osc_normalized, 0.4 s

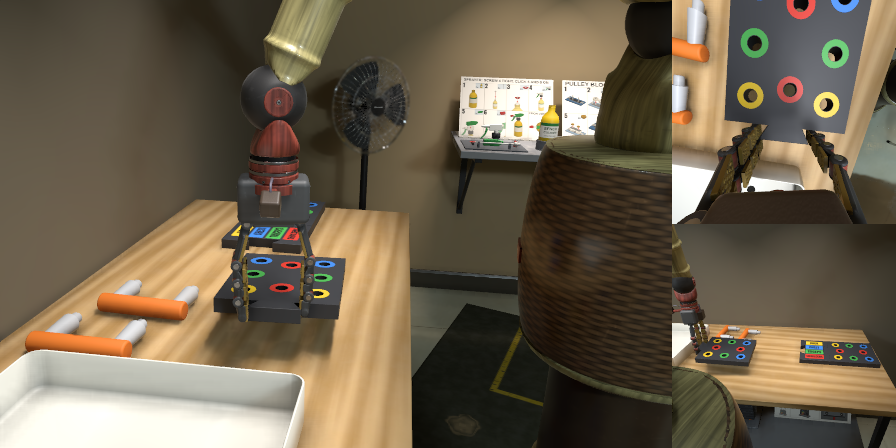R 538 292 100, 0 0 -100, -93 -36 0, 70. Base. Camera 278 953 444, 24 -92 -31, -96 -27 3

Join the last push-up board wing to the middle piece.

[0.140, -0.308, 0.143, 0.009, 0.001, 0.484, 0.07, 0.000, 0.000, 0.000]
